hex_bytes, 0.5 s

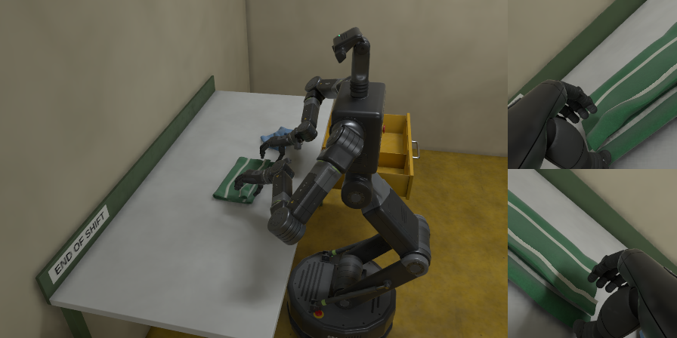R 25 1081 1686, -34 94 8, -91 -35 21, 54, tips 15 12 124, 21 81 125, 4 81 125, -13 82 122, -27 84 109. L -73 1082 1457, -30 94 17, 82 35 -45, 54, tips 15 -13 124, 21 -81 125, 4 -81 125, -13 -82 122, -28 -84 110. Base. Camera 1932, -3 56 83, 100 5 0

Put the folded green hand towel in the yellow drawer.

7F78B972590A8108076A88008008008008008008008008008008008008008008007FB7837076F07F58006C0800800800800800800800800800800800800800800800800800800
